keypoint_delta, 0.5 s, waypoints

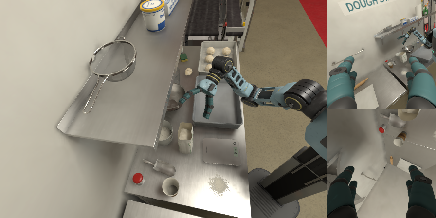R 53 598 449, -60 50 -62, 78 54 -32, 112, tips 18 -66 131, 19 66 132, -19 66 131, -19 -66 131. L 524 377 -240, -81 12 58, 58 36 73, 112, tips 19 66 131, 19 -66 131, -19 -66 131, -19 66 131. Camera 1050, -11 79 60, 99 14 0

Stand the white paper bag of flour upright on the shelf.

R418695617573567431626433461t500500500i500500500m500500500r500499500 L499500501500500499500500499
